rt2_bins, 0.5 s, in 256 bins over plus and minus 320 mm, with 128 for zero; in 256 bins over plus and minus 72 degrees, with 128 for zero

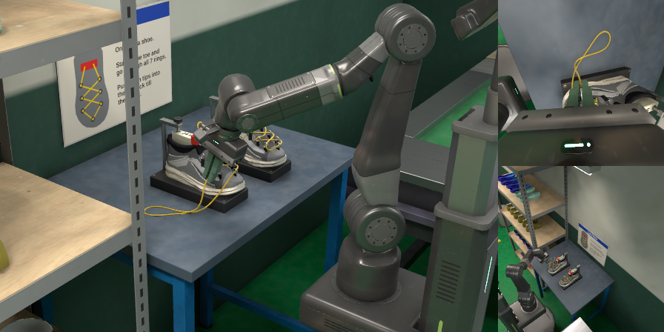R 402 167 103, 33 0 -94, 94 1 33, 4. Base. Camera -530 1361 859, 51 -74 -44, -82 -58 3

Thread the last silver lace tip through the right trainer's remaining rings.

0 128 127 127 128 128 128 254 128 128 128
